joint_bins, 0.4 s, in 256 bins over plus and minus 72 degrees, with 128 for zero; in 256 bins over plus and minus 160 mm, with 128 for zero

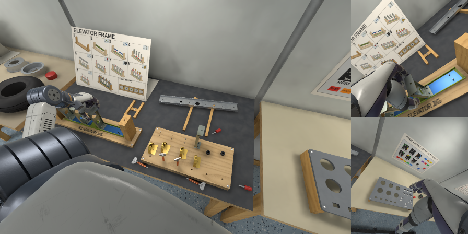R joints 117 89 -67 107 -86 103 -161, 392 -470 556, 0 0 -100, 100 0 0, 96, tips 15 -12 123, 21 106 124, 4 106 125, -13 107 122, -28 104 102. L joints -27 30 60 105 55 -77 -23, 281 627 139, 0 1 -100, -96 -27 0, 38, tips 15 -10 124, 15 -83 125, 6 -44 74, -10 -39 65, -22 -39 59. Torso joints 855. Base. Camera 112 42 699, 51 34 -79, 56 -83 0

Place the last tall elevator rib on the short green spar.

128 128 128 128 128 128 128 255 128 128 128 128 128 128 128 128 128 128 128 128 128 128 128 127 129 129 140 127 121 138 103 128 128 128 128 128 128 128 128 128 128 127 128 128 128 128 128 128 128 128
